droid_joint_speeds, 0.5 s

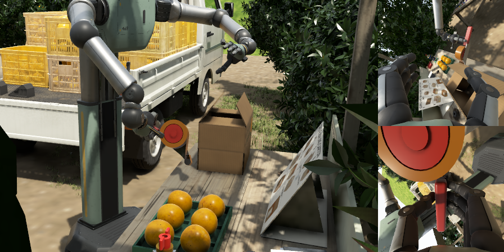R joints 79 41 -128 60 -43 79 -154, 472 -242 192, -41 82 -40, -19 -51 -84, 16, tips 0 -17 144, 23 18 147, 0 16 146, -23 15 146. L joints 76 68 -94 103 -10 46 96, 543 139 423, 10 -98 -19, -52 11 -84, 99, tips 0 59 145, 23 -58 147, 0 -58 147, -23 -58 147. Torso joints 864. Base. Camera 1612 -1443 683, -60 75 -28, 78 63 3

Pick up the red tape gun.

[0.00, 0.00, 0.00, -0.01, 0.00, 0.01, 0.00, 0.99, 0.000, 0.000, 0.000, 0.000, 0.000, 0.000, 0.000, 0.000, 0.000, 0.000, 0.000, 0.000, 0.00, 0.00, 0.00, 0.00, 0.00, 0.00, 0.00, 0.21, 0.000, 0.000, 0.000, 0.000, 0.000, 0.000, 0.000, 0.000, 0.000, 0.000, 0.000, 0.000, 0.000, -0.077, 0.240, -0.280]
